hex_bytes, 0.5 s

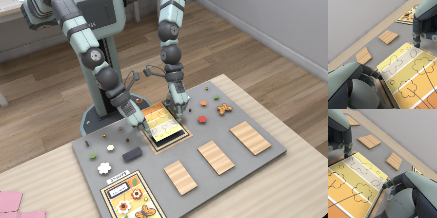R -99 667 550, 22 97 13, 51 0 -86, 50, tips 11 -3 105, 12 82 106, 5 37 61, -8 34 54. L -3 669 606, -23 97 -12, -50 -1 86, 49, tips 12 3 105, 13 -81 106, 5 -37 61, -9 -34 54. Base. Camera 1516, -4 73 68, 100 5 0

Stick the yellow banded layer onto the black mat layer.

7FC81781380080080060F8008008008008008008008008008008008007F87F3805800800800677800800800800800800800800800800800800800800800
